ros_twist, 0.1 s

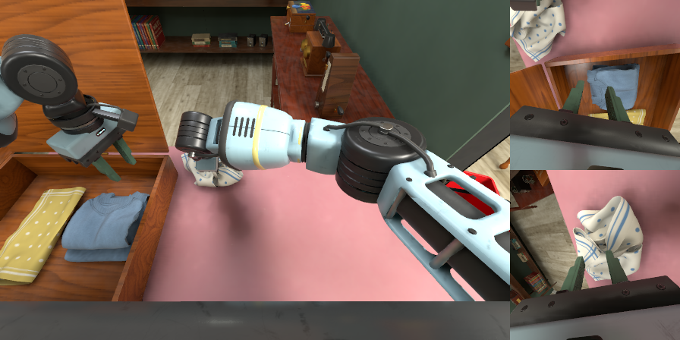R 590 117 76, 49 2 -87, -87 0 -49, 38. L 462 284 189, 1 -1 -100, -94 34 -1, 38. Base. Head 0 52. Camera 184 0 535, 62 0 -79, 0 -100 0

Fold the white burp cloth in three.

right_twist: {linear: {x: 0.032, y: 0.007, z: -0.053}, angular: {x: 0.00, y: 0.00, z: 0.00}}
right_gripper: {position: 0.038}
left_twist: {linear: {x: 0.000, y: 0.000, z: 0.000}, angular: {x: 0.00, y: 0.00, z: 0.00}}
left_gripper: {position: 0.037}
cmd_vel: {linear: {x: 0.000, y: 0.000}, angular: {z: 0.00}}
head: {pan: 0.00, tilt: 0.00}
